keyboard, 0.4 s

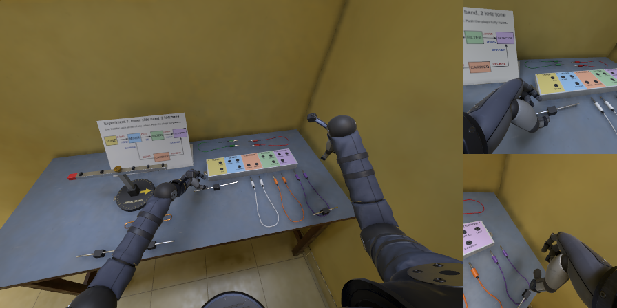R 393 496 480, 0 100 0, 80 0 60, 25, tips 16 19 107, 16 74 107, 6 44 74, -10 41 66, -22 39 59. L -124 647 455, 61 77 20, 29 1 -96, 21, tips 15 -22 125, 15 -72 126, 6 -43 74, -10 -40 66, -21 -39 60. Base. Head -12 45. Camera 754, 0 71 70, 100 0 0

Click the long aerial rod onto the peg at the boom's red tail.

L> d29 f41 w21 k2 e2 j4
